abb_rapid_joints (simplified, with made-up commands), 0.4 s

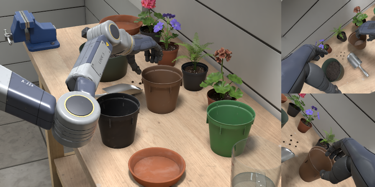R joints 30 72 -78 90 42 -50 33, 620 -18 175, 33 15 -93, 80 48 36, 39, tips 15 20 125, 21 74 126, 4 74 125, -12 75 122, -28 77 109. L joints 37 103 -43 98 75 -115 53, 460 158 396, 0 0 -100, -100 0 0, 96, tips 15 12 123, 21 -106 124, 4 -106 125, -13 -107 122, -28 -104 102. Torso joints 617. Camera 134 -1182 790, 33 80 -49, 93 -38 0
T_ROB_R: MoveAbsJ [30.2,72.4,-77.7,89.8,41.8,-50.5,33.1], v10, fine, tool0;
T_ROB_R: g_MoveTo 39.0;
T_ROB_R: Set_thumb [14.6,20.0,124.5];
T_ROB_R: Set_index [21.0,73.9,125.6];
T_ROB_R: Set_middle [4.0,74.0,125.0];
T_ROB_R: Set_ring [-12.4,74.8,121.8];
T_ROB_R: Set_little [-27.5,76.6,109.0];
T_ROB_L: MoveAbsJ [37.1,103.0,-43.5,98.3,75.3,-115.5,53.4], v10, fine, tool0;
T_ROB_L: g_MoveTo 96.0;
T_ROB_L: Set_thumb [15.0,12.0,123.1];
T_ROB_L: Set_index [21.1,-105.6,124.2];
T_ROB_L: Set_middle [4.0,-106.2,125.3];
T_ROB_L: Set_ring [-12.6,-106.9,121.5];
T_ROB_L: Set_little [-28.2,-104.4,102.2];
Set_torso [616.8];

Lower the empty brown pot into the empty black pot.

T_ROB_R: MoveAbsJ [30.3,71.3,-78.1,89.4,40.8,-49.3,33.0], v20, fine, tool0;
T_ROB_R: g_MoveTo 39.3;
T_ROB_R: Set_thumb [14.6,19.9,124.8];
T_ROB_R: Set_index [21.0,74.5,125.2];
T_ROB_R: Set_middle [4.1,74.2,125.0];
T_ROB_R: Set_ring [-12.5,74.6,121.7];
T_ROB_R: Set_little [-27.4,77.2,108.9];
